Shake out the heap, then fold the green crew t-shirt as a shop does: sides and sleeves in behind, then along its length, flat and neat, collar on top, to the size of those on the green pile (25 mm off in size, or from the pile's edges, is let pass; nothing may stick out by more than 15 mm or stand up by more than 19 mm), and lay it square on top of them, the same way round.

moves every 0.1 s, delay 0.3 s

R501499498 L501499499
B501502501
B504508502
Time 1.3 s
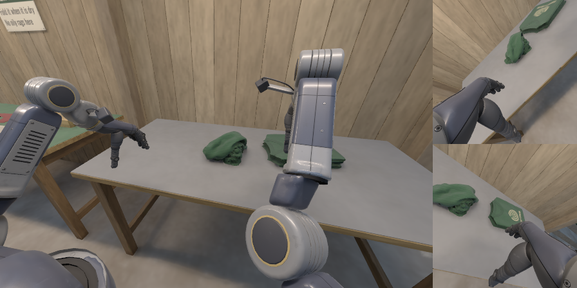C530 R556555360500600499543500590096t515488623i521606624m504606625r487607622l472604602e527559286 L433567358500600500458500409096t515512623i521394624m504394625r487393622l472396602e389568288 E525529

B509516504
L498501500 B513524507
R498501502 B517531509
B521538511
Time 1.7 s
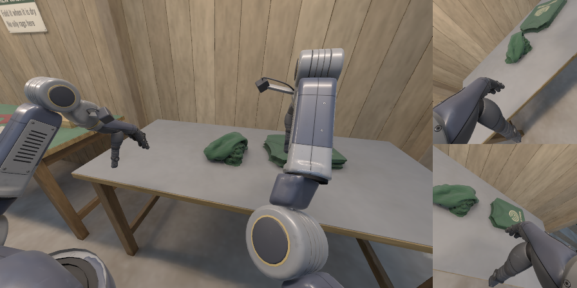C530 R556555361500600500543500590096t515488623i521606624m504606625r487607622l472604602e527559286 L433567359500600500458500409096t515512623i521394624m504394625r487393622l472396602e389568289 E525529

B524544513
B526549514
B528553515
L500499499 B530556517
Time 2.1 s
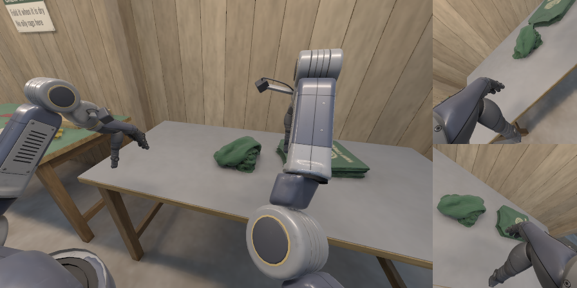C530 R556555361500600499543500590096t515488623i521606624m504606625r487607622l472604602e529559284 L432567359500600500458500409096t515512623i521394624m504394625r487393622l472396602e391568287 E525529

B531559517
B532560517
B532560517
B531559518
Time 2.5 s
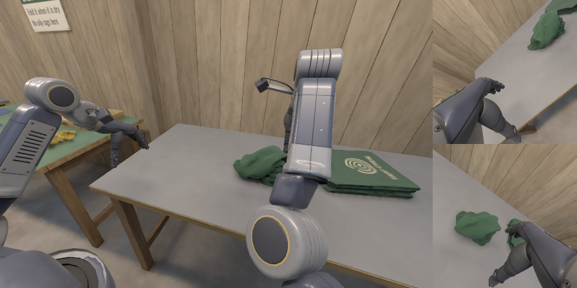C530 R556555360500600499543500590096t515488623i521606624m504606625r487607622l472604602e530559283 L432567359500600500458500409096t515512623i521394624m504394625r487393622l472396602e392568286 E525529

B530558517
B529555516
B528551515
B525546513
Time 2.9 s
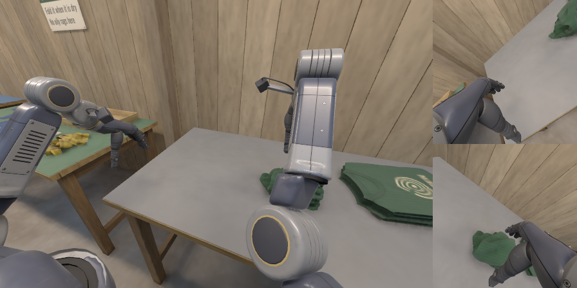C530 R556555360500600499543501590096t515488623i521606624m504606625r487607622l472604602e530559282 L433567358500600500457500409096t515512623i521394624m504394625r487393622l472396602e392568286 E525529

B522540511
B518533510
B514526508
B510519506
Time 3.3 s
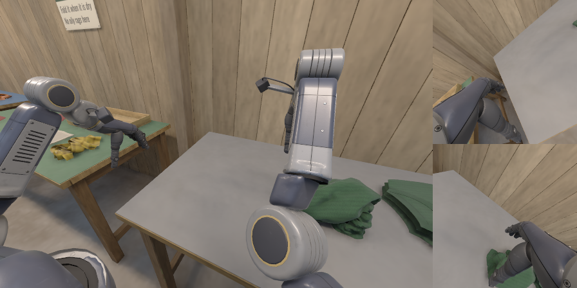C530 R556555360501600499543501590096t515488623i521606624m504606625r487607622l472604602e529559283 L433567358500600499458500409096t515512623i521394624m504394625r487393622l472396602e391568286 E525529

B506512504
hold
hold
hold
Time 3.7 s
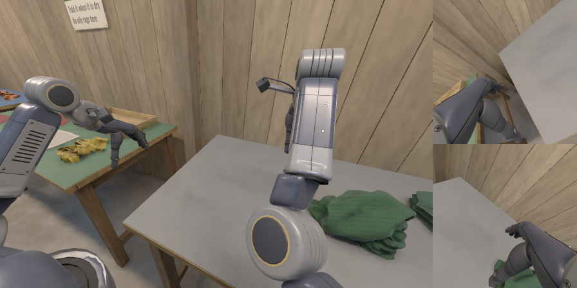C530 R556555360500600499543501590096t515488623i521606624m504606625r487607622l472604602e528559285 L433567358500600500457500409096t515512623i521394624m504394625r487393622l472396602e390568287 E525529

hold
hold
hold
hold
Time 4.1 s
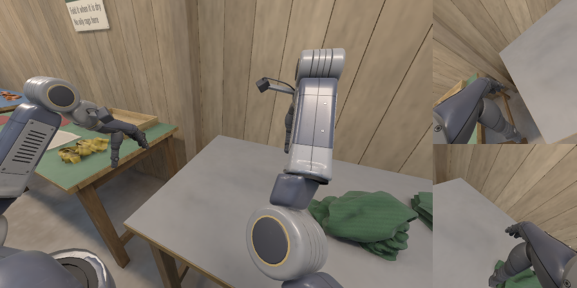C530 R556555360500600499543500590096t515488623i521606624m504606625r487607622l472604602e527559286 L433567358500600500457500409096t515512623i521394624m504394625r487393622l472396602e389568289 E525529

hold
hold
hold
E497502
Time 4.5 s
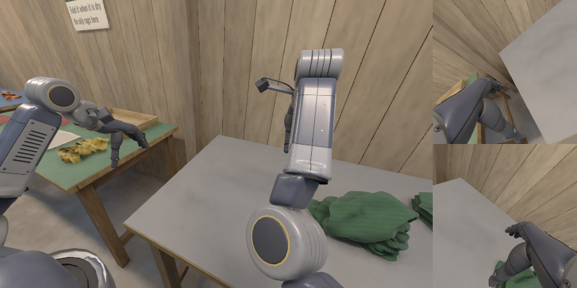C530 R556555360500600499543500590096t515488623i521606624m504606625r487607622l472604602e527559286 L433567358500600500458500409096t515512623i521394624m504394625r487393622l472396602e389568288 E525529

E479511
E451525
E424538
E412544
E423539
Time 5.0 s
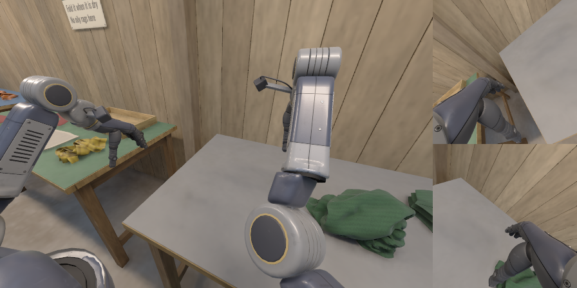C531 R553555362500600499541500591096t515488623i521606624m504606625r487607622l472604602e526558286 L430567357500600500460500409096t515512623i521394624m504394625r487393622l472396602e388568286 E524530

E451525
hold
hold
hold
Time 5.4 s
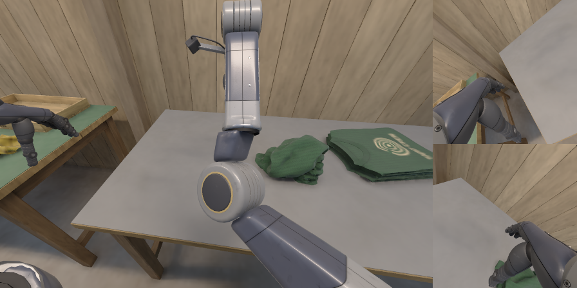C540 R506551373501600499508500600096t515488623i521606624m504606625r487607622l472604602e505555293 L391563328500600500492500400096t515512623i521394624m504394625r487393622l472396602e375564247 E505540

hold
hold
hold
R509499499t500505501i500496501m500495500r500495500l500497502
R519500499
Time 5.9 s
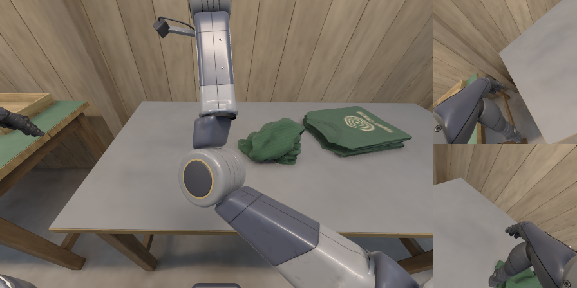C543 R494550374501600500500500600096t515488623i521606624m504606625r487607622l472604602e500554294 L383562319500600500500500400096t515512623i521394624m504394625r487393622l472396602e374563238 E500542

R530502499t500505501i500495501m500495500r500495500l500497502
R538503499t500505501m500499500l500498501
R543506499t500511502i500494501m500498500
R546510499500501500500t499500500i500499500r500499500
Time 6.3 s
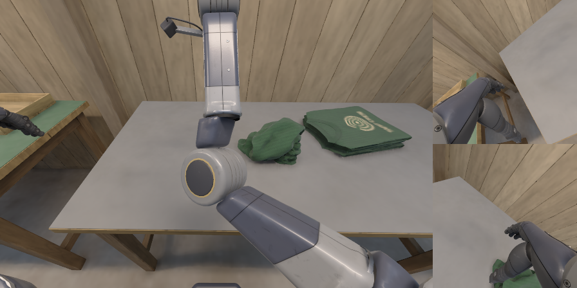C543 R499551374501600500500500600094t515493624i521602625m504602625r488602622l472602604e501555295 L383562319500600500500500400096t515512623i521394624m504394625r487393622l472396602e374563238 E500542

R545512499t500497499e510512508
R542514499i500502499e509509507
R540515499500500500500
R538517499i500501500
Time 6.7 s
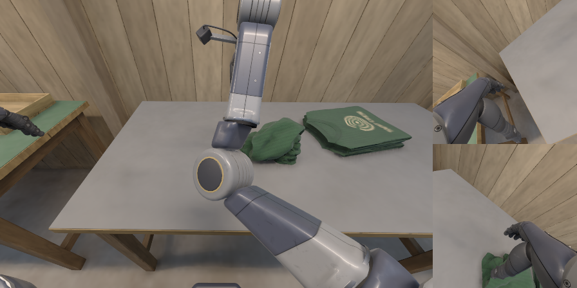C543 R518554374500600500501500600086t515498625i521597626m504600625r488600622l472600605e505559299 L383562319500600500500500400096t515512623i521394624m504394625r487393622l472396602e374563238 E500542

R534521500
R532525500
R527528500
R522528500
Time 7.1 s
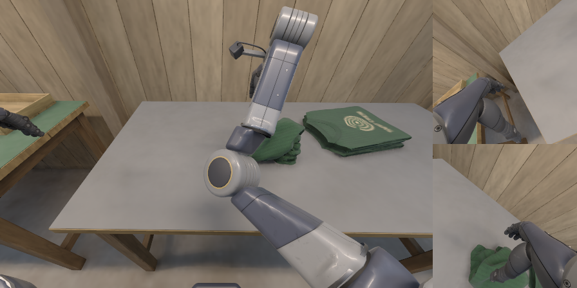C543 R535562374500600500501500600090t515495624i521599625m504600625r488600622l472600605e509564302 L383563319500600500500500400096t515512623i521394624m504394625r487393622l472396602e374563238 E500542

R516523500
R510517500
R505508499
R503502499
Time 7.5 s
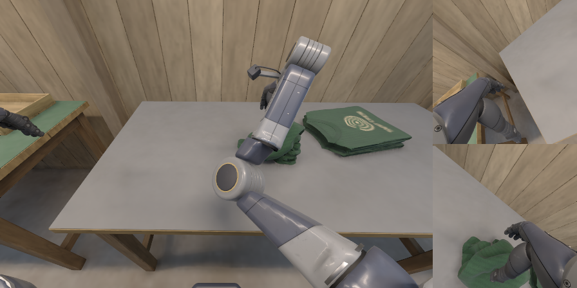C543 R545574374500600500501500600090t515495624i521599626m504600625r488600622l472600605e513573304 L383563319500600500500500400096t515512623i521394624m504394625r487393622l472396602e374563237 E500542

hold
hold
hold
hold
R501499498
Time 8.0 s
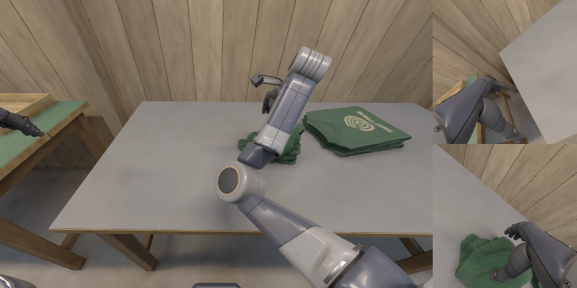C543 R547577375500600500501500600090t515495624i521599626m504600625r488600622l472600605e514576304 L383563319500600500500500400096t515512623i521394624m504394625r487393622l472396602e374563237 E500542

R501498498
hold
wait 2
R501501499
R501503499
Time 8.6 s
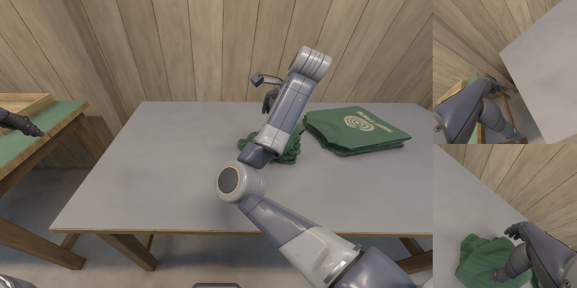C543 R547577374500600500501500600090t515495624i521599626m504600625r488600622l472600605e514576304 L383563319500600500500500400096t515512623i521394624m504394625r487393622l472396602e374563237 E500542

R501505499
R502506500
R502506500e497501498
R502505499e497501498
R501504499
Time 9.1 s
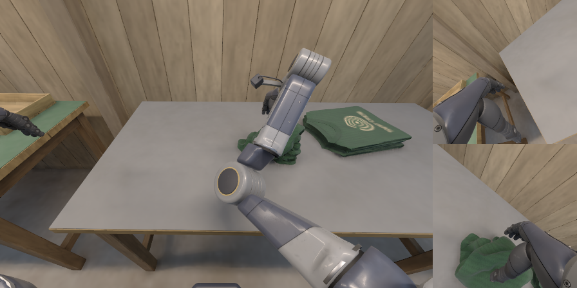C543 R547578375500600500501500600090t515495624i521599626m504600625r488600622l472600605e514577303 L383563319500600500500500400096t515512623i521394624m504394625r487393622l472396602e374563237 E500542

R501505500
R501505500
R501505499
R501505499
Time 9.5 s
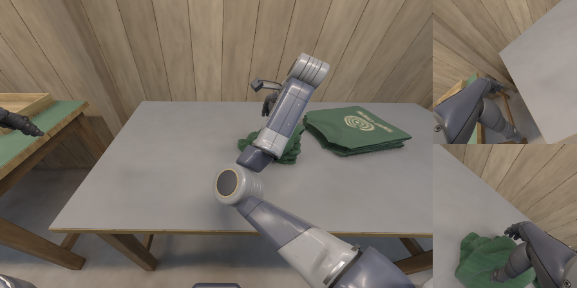C543 R548581375500600500501500600090t515495624i521599626m504600625r488600622l472600605e514578303 L383562319500600500500500400096t515512623i521394624m504394625r487393622l472396602e374563238 E500542

R502505499
R502505500
R502505500
R501505500
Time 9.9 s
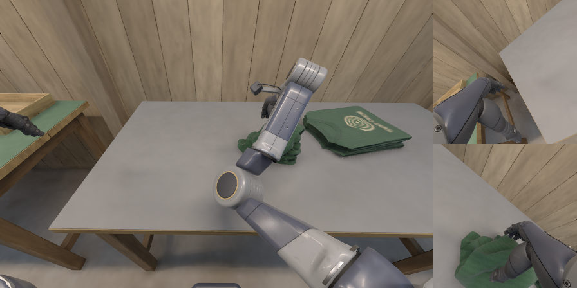C543 R548583375500600500501500600090t515495624i521599626m504600625r488600622l472600605e514579302 L383562319500600500500500400096t515512623i521394624m504394625r487393622l472396602e374563238 E500542

R501505499
R501505499
R502505499
R502505500
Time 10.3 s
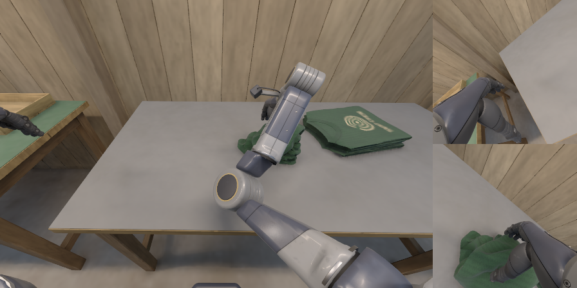C543 R548586375500600500501500600090t515495624i521599626m504600625r488600622l472600605e514581302 L383562319500600500500500400096t515512623i521394624m504394625r487393622l472396602e374563238 E500542

R501505500
R501505500
R501505499
R502506499
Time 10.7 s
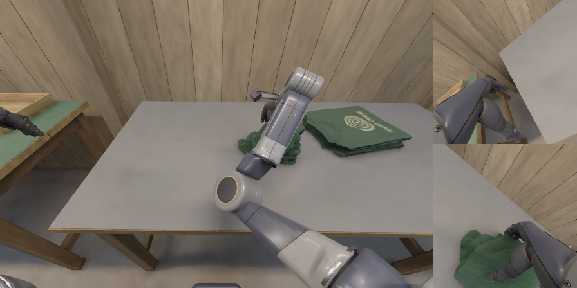C543 R548588376500600500501500600090t515495624i521599626m504600625r488600622l472600605e514582301 L383562319500600500500500400096t515512623i521394624m504394625r487393622l472396602e374563238 E500542

R502505500
R502505500
R501505499
R501505499
